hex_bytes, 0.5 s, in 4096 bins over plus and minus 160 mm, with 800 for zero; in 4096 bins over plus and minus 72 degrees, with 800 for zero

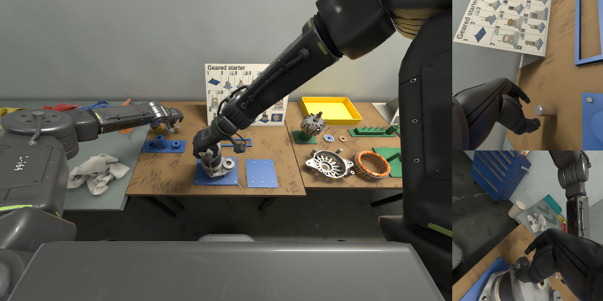R -64 419 258, -2 100 1, -100 -1 -8, 21, tips 13 15 105, 13 61 105, 5 36 62, -8 34 55, -18 32 50. L -250 560 540, -29 93 23, -62 1 -79, 21, tips 13 -16 104, 13 -63 106, 5 -37 63, -8 -34 56, -18 -33 50. Base. Head 0 56. Camera 627, 0 83 56, 100 0 0

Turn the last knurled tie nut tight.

8097E28107FE8034FBC7A8008008008008008008008008008008008008008008008037F8801800800800BEB800800800800800800800800800800800800800800800800800800800800
